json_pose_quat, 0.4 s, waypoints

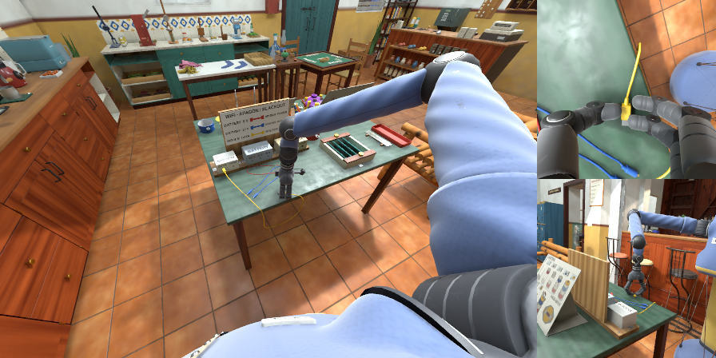R 678 -240 10, 0 1 -100, -97 25 1, 11, tips 0 -18 158, 15 17 160, -15 13 157. Base. Camera 133 -25 711, 68 -17 -72, -24 -97 0
{"arm": {"position": [0.678, -0.240, 0.010], "rotation": [0.002, -0.611, 0.792, 0.007], "gripper": 0.011, "thumb": [0.000, -0.018, 0.158], "index": [0.015, 0.017, 0.160], "middle": [-0.015, 0.013, 0.157]}, "base": [0.000, 0.000, 0.000]}

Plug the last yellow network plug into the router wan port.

{"arm": {"position": [0.677, -0.241, 0.005], "rotation": [-0.001, -0.611, 0.792, 0.005], "gripper": 0.021, "thumb": [0.000, -0.019, 0.158], "middle": [-0.015, 0.031, 0.169]}}
